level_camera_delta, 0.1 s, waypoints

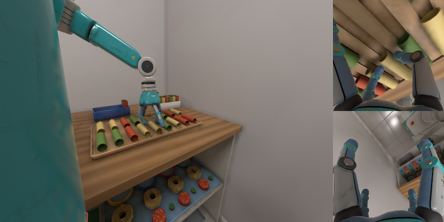R 400 -128 6, 0 100 0, -64 0 77, 126, tips 0 -73 123, 72 0 123, 0 72 123, -72 0 123. L -64 182 437, 4 100 -6, 85 0 53, 30, tips 0 21 123, 96 0 108, 0 -22 123, -96 0 108. Base. Head 50 17. Camera 219, 0 30 96, 100 0 0

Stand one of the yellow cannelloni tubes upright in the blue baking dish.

R500500500t500500500i500500500m500500500 L500512500500500500491t500496500i499500501m500504500r500500500 B500500500 E499500
